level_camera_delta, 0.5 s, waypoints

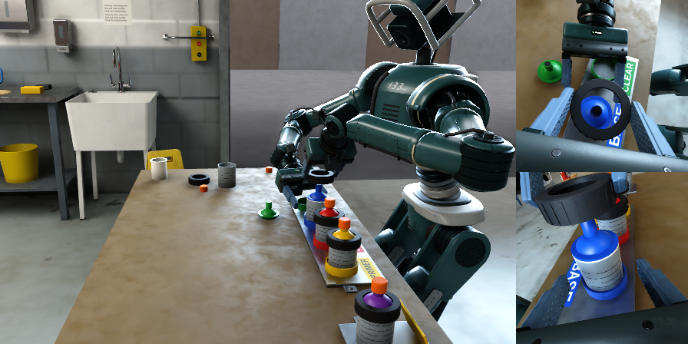R 144 432 1163, 32 34 -88, -94 0 -34, 82. L 160 343 1130, -12 75 66, 98 0 18, 68. Base. Camera 490, 0 29 96, 100 -1 0

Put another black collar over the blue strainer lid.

R507507482500500500500 L499521499500500500491
